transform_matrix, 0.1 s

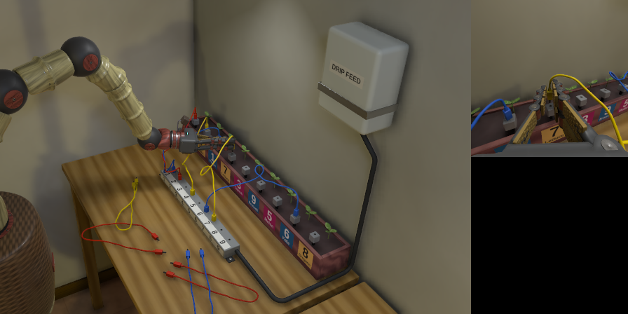R 831 245 174, 98 -13 -14, -13 -99 1, 11. Base. Camera 344 -1210 1141, 28 78 -56, 95 -31 3
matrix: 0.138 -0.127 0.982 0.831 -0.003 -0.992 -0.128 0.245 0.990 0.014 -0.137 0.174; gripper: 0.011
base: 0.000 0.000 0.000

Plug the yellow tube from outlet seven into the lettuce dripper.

matrix: 0.141 -0.127 0.982 0.831 -0.001 -0.992 -0.128 0.244 0.990 0.017 -0.140 0.172; gripper: 0.000
